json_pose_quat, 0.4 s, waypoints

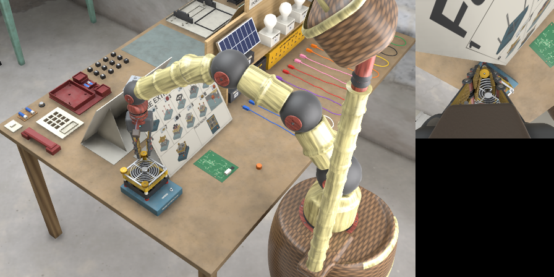R 733 112 937, -1 0 -100, -78 -63 1, 23. Base. Camera -290 1011 2323, 44 -56 -70, -78 -62 0
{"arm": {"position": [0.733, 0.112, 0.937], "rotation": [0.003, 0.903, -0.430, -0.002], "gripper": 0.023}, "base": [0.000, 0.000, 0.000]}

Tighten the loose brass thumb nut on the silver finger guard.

{"arm": {"position": [0.733, 0.113, 0.937], "rotation": [0.000, 0.650, -0.760, 0.000], "gripper": 0.010}}
